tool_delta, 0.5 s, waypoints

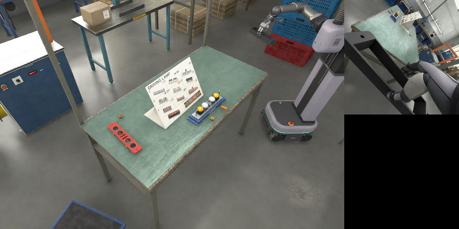R 793 949 1840, 0 100 0, -90 0 -44, 52, tips 14 6 105, 20 71 105, 5 71 106, -9 36 47. Base. Camera 1915, 1 74 68, 100 -1 0

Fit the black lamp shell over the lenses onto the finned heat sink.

R501500499500500500486t502530494i499484498m500486497r500500500 B516546482
